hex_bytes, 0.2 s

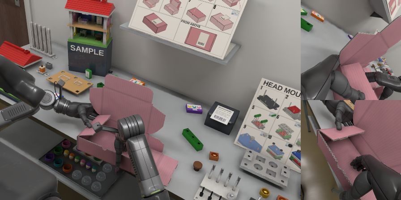R -19 770 713, -6 99 -16, -6 15 99, 81, tips 16 -4 124, 20 95 125, 4 90 124, -12 89 122, -27 89 109. L -107 722 834, 73 22 -65, -63 -18 -76, 96, tips 23 7 124, 21 -107 124, 4 -106 125, -13 -107 122, -28 -103 103. Base. Camera 793, 7 58 81, 99 -13 0

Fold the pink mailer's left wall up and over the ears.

8027FC7FE8008008002858008008008008008008008008008008008008008008008227767E77D27988B50007E17FD7FF800800800800800800800800800800800800800800800
